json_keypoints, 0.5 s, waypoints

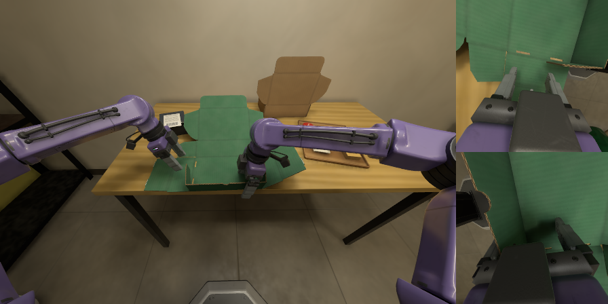R 444 -63 18, -2 21 -98, 100 5 -1, 93. L 518 169 55, 1 -36 -93, -100 -3 0, 61. Base. Head -1 43. Camera 130 -2 455, 73 -1 -68, -2 -100 0
{"right": {"points": [446.6, -88.6, 135.1, 387.2, -65.9, 18.6, 500.5, -60.7, 17.1]}, "left": {"points": [517.1, 211.7, 167.5, 477.7, 167.8, 55.4, 558.7, 170.3, 55.2]}, "base": [0.0, 0.0, 0.000], "head": [-0.018, 0.754]}

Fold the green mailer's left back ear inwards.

{"right": {"points": [451.8, -89.2, 125.0, 387.8, -66.9, 10.8, 501.3, -61.7, 4.9]}, "left": {"points": [604.4, 310.8, 140.5, 603.2, 243.0, 40.9, 623.2, 244.1, 41.9]}, "base": [-0.1, 0.0, 0.000]}
